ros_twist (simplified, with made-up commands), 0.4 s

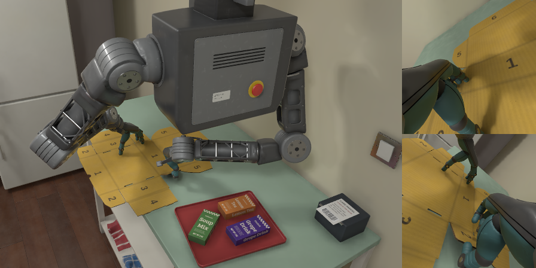R 206 41 45, 12 -11 -99, 98 -12 13, 26, tips 16 19 105, 16 77 107, 6 43 74, -10 40 66. L 457 108 14, 3 -1 -100, -39 92 -2, 96, tips 12 10 123, 21 -104 125, 1 -112 125, -12 -104 122. Base. Camera -738 481 865, 73 -43 -53, -48 -87 5

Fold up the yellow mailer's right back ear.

right_twist: {linear: {x: 0.092, y: 0.005, z: 0.040}, angular: {x: 0.00, y: 0.00, z: 0.00}}
right_gripper: {position: 0.021}
right_thumb: {thumb_x: 0.002, thumb_y: -0.004, thumb_z: 0.001}
right_index: {index_x: 0.000, index_y: 0.000, index_z: 0.000}
right_middle: {middle_x: 0.000, middle_y: 0.000, middle_z: 0.000}
right_ring: {ring_x: 0.000, ring_y: 0.000, ring_z: 0.000}
left_twist: {linear: {x: 0.000, y: 0.000, z: 0.000}, angular: {x: 0.00, y: 0.00, z: 0.00}}
left_gripper: {position: 0.089}
left_thumb: {thumb_x: 0.006, thumb_y: -0.006, thumb_z: 0.001}
left_index: {index_x: 0.000, index_y: 0.000, index_z: 0.000}
left_middle: {middle_x: 0.006, middle_y: 0.016, middle_z: -0.001}
left_ring: {ring_x: 0.000, ring_y: 0.000, ring_z: 0.000}
cmd_vel: {linear: {x: 0.001, y: 0.000}, angular: {z: 0.000}}
